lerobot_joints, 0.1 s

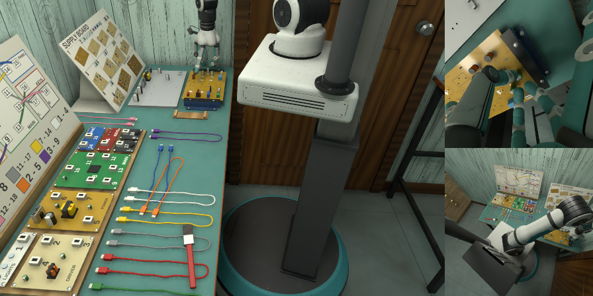R joints 41 45 103 0 33 123, 455 -344 855, -1 1 -100, -96 -26 0, 17, tips 0 -17 146, 112 -37 129, 10 14 146, -10 14 146, -111 -36 131. Torso joints 742. Base. Camera -31 914 1461, 24 -74 -62, -95 -32 1
{"j1.pos": 41.2, "j2.pos": 45.3, "j3.pos": 102.7, "j4.pos": 0.5, "j5.pos": 32.5, "j6.pos": 123.2, "grip.pos": 11, "thumb_x.pos": 0.0, "thumb_y.pos": -16.6, "thumb_z.pos": 146.3, "index_x.pos": 112.3, "index_y.pos": -36.8, "index_z.pos": 129.3, "middle_x.pos": 9.6, "middle_y.pos": 13.6, "middle_z.pos": 146.3, "ring_x.pos": -9.9, "ring_y.pos": 13.6, "ring_z.pos": 146.0, "little_x.pos": -110.8, "little_y.pos": -35.9, "little_z.pos": 131.1, "t1.pos": 741.5, "forward.pos": 0.0, "left.pos": 0.0, "turn_left.pos": 0.0}

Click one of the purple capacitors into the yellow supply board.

{"j1.pos": 40.9, "j2.pos": 45.4, "j3.pos": 102.5, "j4.pos": 0.5, "j5.pos": 32.6, "j6.pos": 123.4, "grip.pos": 12, "thumb_x.pos": 0.0, "thumb_y.pos": -18.6, "thumb_z.pos": 146.3, "index_x.pos": 112.0, "index_y.pos": -36.7, "index_z.pos": 129.6, "middle_x.pos": 10.6, "middle_y.pos": 14.6, "middle_z.pos": 146.3, "ring_x.pos": -10.5, "ring_y.pos": 14.0, "ring_z.pos": 146.2, "little_x.pos": -112.9, "little_y.pos": -36.6, "little_z.pos": 129.0, "t1.pos": 741.6, "forward.pos": 0.0, "left.pos": 0.0, "turn_left.pos": 0.0}
